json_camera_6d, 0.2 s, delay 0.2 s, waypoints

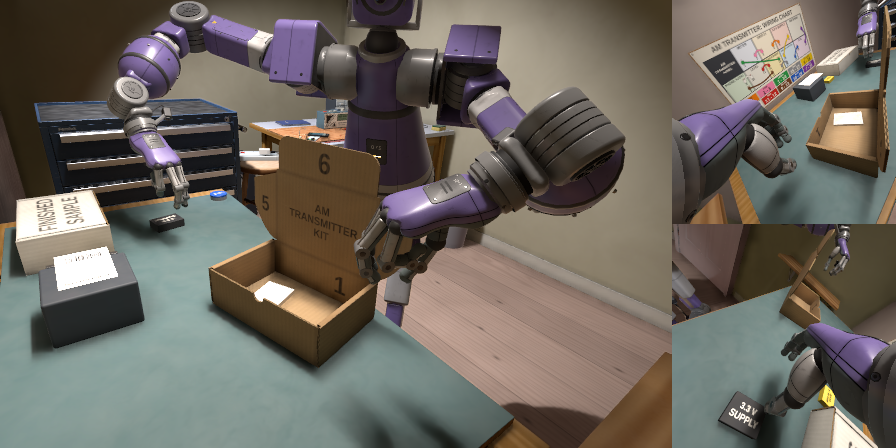R -364 -61 862, -5 91 40, 75 30 -59, 75, tips 15 1 124, 23 92 125, 6 92 125, -10 40 66. L 65 54 457, -25 81 52, 96 15 23, 26, tips 15 -27 124, 24 -67 125, 6 -68 125, -10 -40 66. Base. Camera 419, 5 -91 -41
{"right": {"position": [-0.364, -0.061, 0.862], "rotation": [0.660, -0.272, 0.700, 0.749, 0.301, -0.590], "gripper": 0.075, "thumb": [0.015, 0.001, 0.124], "index": [0.023, 0.092, 0.125], "middle": [0.006, 0.092, 0.125], "ring": [-0.010, 0.040, 0.066]}, "left": {"position": [0.065, 0.054, 0.457], "rotation": [-0.106, -0.560, 0.821, 0.963, 0.149, 0.226], "gripper": 0.026, "thumb": [0.015, -0.027, 0.124], "index": [0.024, -0.067, 0.125], "middle": [0.006, -0.068, 0.125], "ring": [-0.010, -0.040, 0.066]}, "base": [0.000, 0.000, 0.000]}

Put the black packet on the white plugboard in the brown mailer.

{"right": {"position": [-0.395, -0.052, 0.901], "rotation": [0.675, -0.274, 0.685, 0.736, 0.308, -0.603], "gripper": 0.075, "thumb": [0.014, 0.001, 0.124], "index": [0.023, 0.092, 0.125], "middle": [0.006, 0.092, 0.125], "ring": [-0.010, 0.040, 0.066]}, "left": {"position": [0.065, 0.055, 0.457], "rotation": [-0.120, -0.559, 0.820, 0.961, 0.142, 0.238], "gripper": 0.025, "thumb": [0.015, -0.027, 0.124], "index": [0.024, -0.067, 0.125], "middle": [0.006, -0.068, 0.125], "ring": [-0.010, -0.040, 0.066]}, "base": [0.000, 0.000, 0.000]}
